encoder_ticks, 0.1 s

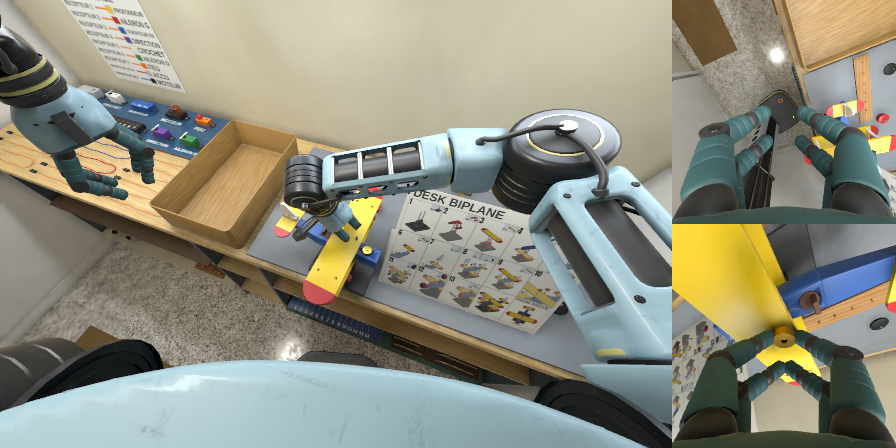R joints 93 2 -106 93 -104 90 -131, 432 14 211, 27 -28 -92, 72 69 0, 16, tips 18 -16 130, 19 17 131, -19 7 127, -19 -5 127. L joints 113 84 -86 120 -74 112 1, 359 357 416, 0 0 -100, 80 -60 0, 26, tips 19 21 131, 19 -21 131, -19 -21 131, -19 21 131. Torso joints 856. Base. Head 5 57. Camera 123 8 693, 54 4 -84, 8 -100 0
3103,2072,839,3110,869,3077,558,16,18,-16,130,19,17,131,-19,7,127,-19,-5,127,3332,3009,1069,3408,1204,3321,2061,26,19,21,131,19,-21,131,-19,-21,131,-19,21,131,856,0,0,2048,2100,2699

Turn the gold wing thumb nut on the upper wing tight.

3060,2026,875,2967,967,3171,854,1,18,-2,125,19,-7,120,-19,-4,122,-19,6,121,3333,3009,1069,3410,1205,3321,2063,26,19,22,131,19,-21,131,-19,-21,131,-19,20,130,856,0,0,2048,2099,2699
